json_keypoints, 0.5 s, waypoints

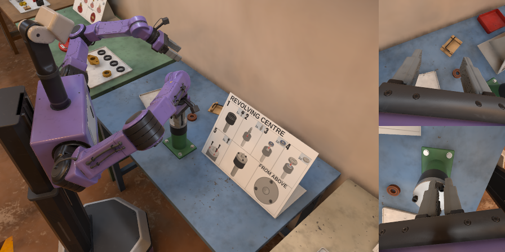R 459 -1 978, 0 0 -100, -75 -66 0, 13. L 529 314 1102, 75 -15 -65, -19 -98 0, 68. Base. Camera 282 -899 1883, 17 68 -71, 97 -25 -1
{"right": {"points": [459.3, -1.6, 1097.6, 471.7, 10.1, 977.7, 446.7, -12.1, 977.6]}, "left": {"points": [439.2, 331.9, 1179.2, 520.7, 271.4, 1101.6, 537.4, 357.4, 1101.5]}, "base": [0.0, 0.0, 0.000]}

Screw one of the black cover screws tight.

{"right": {"points": [454.7, -0.7, 1097.3, 446.8, 14.2, 977.3, 461.9, -15.6, 977.2]}, "left": {"points": [438.8, 331.5, 1179.4, 520.3, 271.0, 1101.8, 537.0, 357.0, 1101.7]}}
